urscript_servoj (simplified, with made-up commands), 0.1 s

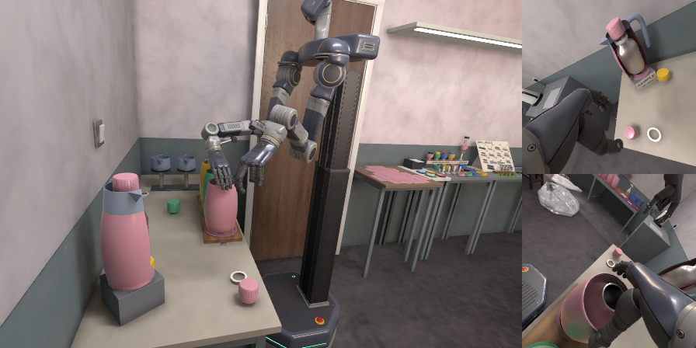R joints -32 32 18 54 30 -85 -85, 436 75 239, -8 2 -100, -19 98 3, 96, tips 15 -25 116, 21 117 117, 4 119 118, -12 119 115, -28 115 94. L joints -17 13 61 109 -3 -79 -14, 409 424 352, 0 0 -100, -84 -54 0, 64, tips 15 -7 124, 24 -86 125, 7 -86 125, -10 -40 66, -21 -39 60. Torso joints 829. Base. Camera 613 1206 635, -28 -92 -29, -96 27 8
right: servoj([-0.5640, 0.5652, 0.3066, 0.9496, 0.5195, -1.4889, -1.4758])
right: rq_move(0)
right: set_thumb([0.015, -0.025, 0.116])
right: set_index([0.021, 0.117, 0.117])
right: set_middle([0.004, 0.119, 0.118])
right: set_ring([-0.012, 0.119, 0.115])
right: set_little([-0.028, 0.115, 0.094])
left: servoj([-0.2989, 0.2294, 1.0588, 1.9046, -0.0510, -1.3840, -0.2522])
left: rq_move(85)
left: set_thumb([0.015, -0.007, 0.124])
left: set_index([0.024, -0.086, 0.125])
left: set_middle([0.007, -0.086, 0.125])
left: set_ring([-0.010, -0.040, 0.066])
left: set_little([-0.021, -0.039, 0.060])
set_torso([0.829])
set_base([0.000, 0.000, 0.0000])

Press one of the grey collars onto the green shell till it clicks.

right: servoj([-0.5140, 0.6721, 0.2459, 0.7818, 0.5139, -1.5809, -1.6812])
right: set_thumb([0.015, -0.013, 0.123])
right: set_index([0.021, 0.107, 0.124])
right: set_middle([0.004, 0.106, 0.125])
right: set_ring([-0.012, 0.106, 0.121])
right: set_little([-0.028, 0.104, 0.102])
left: servoj([-0.2993, 0.2281, 1.0593, 1.9059, -0.0498, -1.3849, -0.2520])
left: set_middle([0.007, -0.085, 0.125])
set_base([0.000, 0.000, -0.0001])
